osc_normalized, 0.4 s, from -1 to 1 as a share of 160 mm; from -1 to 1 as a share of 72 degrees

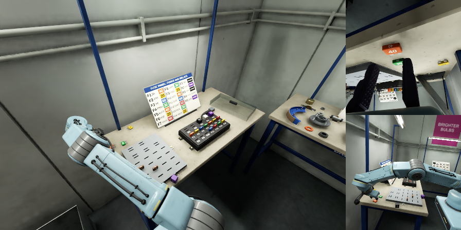R 715 69 42, -11 -50 -86, 98 -19 -1, 38. Base. Head -38 38. Camera 8 131 712, 61 -49 -62, -62 -78 0

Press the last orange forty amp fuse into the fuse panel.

[0.004, -0.025, -0.082, -0.002, -0.001, -0.006, -0.05, 0.000, 0.000, 0.000, 0.000, 0.000]
